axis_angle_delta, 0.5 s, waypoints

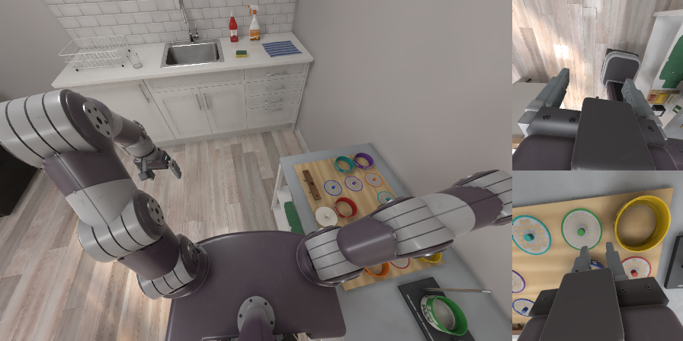R 168 -675 79, 4 -20 -98, -97 -22 1, 30. L 389 330 232, 0 0 -100, 0 -100 0, 94. Base. Camera 12 -6 802, 55 -3 -83, -6 -100 0

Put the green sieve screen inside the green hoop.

right position: 3.6 -3.0 -1.7; rotation: -0.15 -0.15 0.98 2.8
left position: 0.0 0.0 0.0
base: 0.0 0.0 0.0
